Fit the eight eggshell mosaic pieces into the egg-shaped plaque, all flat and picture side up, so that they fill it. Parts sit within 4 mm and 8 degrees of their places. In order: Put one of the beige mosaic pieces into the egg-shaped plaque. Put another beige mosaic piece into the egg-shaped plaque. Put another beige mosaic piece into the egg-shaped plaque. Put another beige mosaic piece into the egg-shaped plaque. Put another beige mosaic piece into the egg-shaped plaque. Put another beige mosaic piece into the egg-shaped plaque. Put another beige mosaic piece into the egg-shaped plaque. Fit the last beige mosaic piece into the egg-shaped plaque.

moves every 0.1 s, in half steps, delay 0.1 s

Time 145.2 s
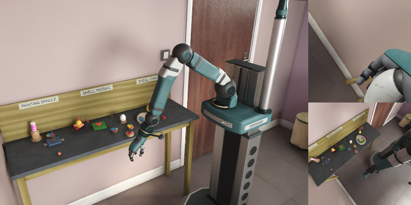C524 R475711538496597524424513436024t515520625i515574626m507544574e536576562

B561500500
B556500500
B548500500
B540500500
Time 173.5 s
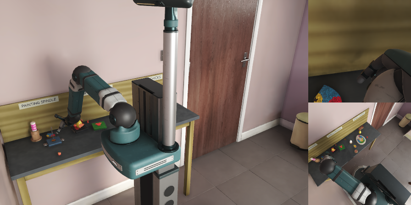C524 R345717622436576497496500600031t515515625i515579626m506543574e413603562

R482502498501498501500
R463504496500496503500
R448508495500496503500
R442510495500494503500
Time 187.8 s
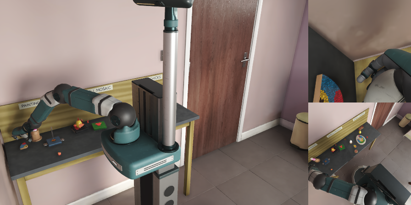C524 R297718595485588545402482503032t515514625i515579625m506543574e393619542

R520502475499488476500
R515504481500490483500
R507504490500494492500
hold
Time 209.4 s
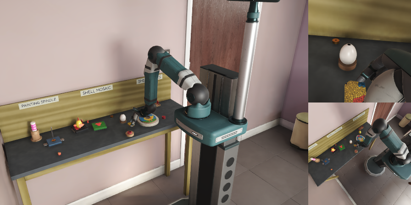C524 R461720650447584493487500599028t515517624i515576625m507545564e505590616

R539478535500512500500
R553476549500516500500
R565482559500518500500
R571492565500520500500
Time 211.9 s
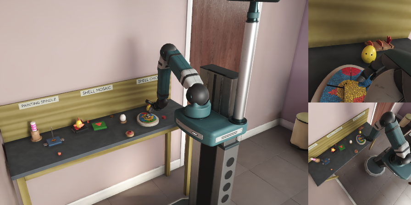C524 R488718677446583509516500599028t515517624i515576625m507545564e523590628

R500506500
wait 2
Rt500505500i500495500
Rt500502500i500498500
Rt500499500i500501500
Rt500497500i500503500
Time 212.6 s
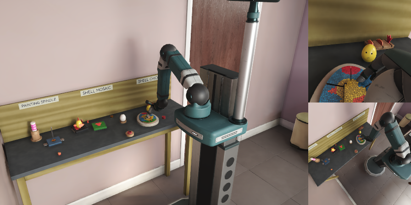C524 R488719677446583509516500599029t515517624i515577625m507545564e522591628

hold
hold
hold
hold
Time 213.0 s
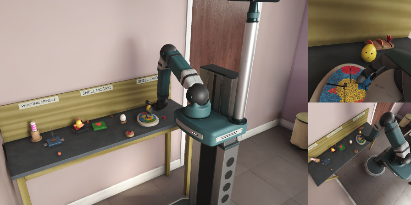C524 R488719677446583509516500599032t516515624i515578625m507545564e522591628

R500486500t499496500i500504500
R503472497t499487500i500513500m500499504
R507468493t500489500i500510500m500499507
R512472489500502500500t500494500m500499507
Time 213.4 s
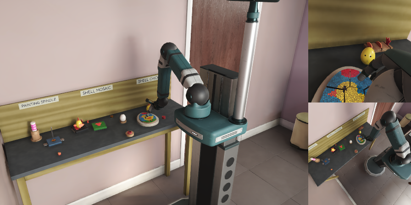C524 R488715677446583509516500599043t515507624i515587626m507544567e523588627

R520472478m500500505
R529468470500504500500m500500503
R542460460500506500500
R548454452500506500500m500500501
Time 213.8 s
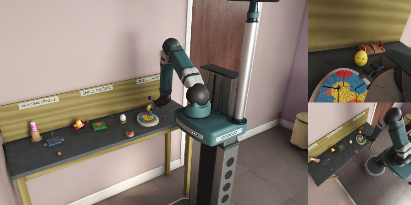C524 R494709671446583510519500598048t515504624i515590625m507544573e526581624

R551452449500506500500
R549454450500506500500
R539462460500506500500
R528474471
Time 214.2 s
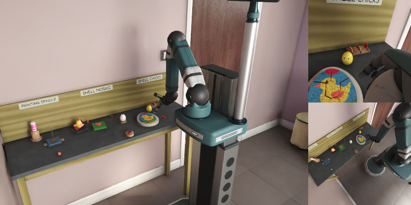C524 R505698661446583513523500597048t515504624i515590625m507544574e532570617

R513486485500502500500
hold
hold
hold
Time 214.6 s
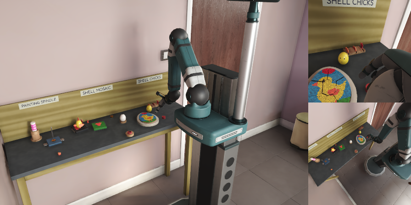C524 R507696658446583514525500597048t515504624i515590625m507544574e535566614

hold
hold
hold
hold
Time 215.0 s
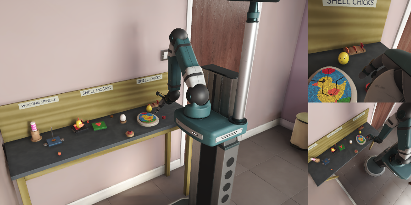C524 R507696658446583514524500597048t515504624i515590625m507544574e535566614

hold
hold
hold
hold
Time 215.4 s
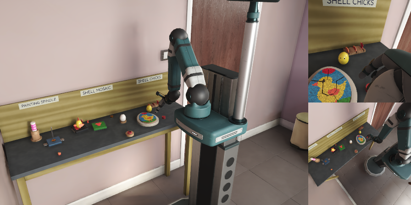C524 R507696658446583514524500597048t515504624i515590625m507544574e535566614

done
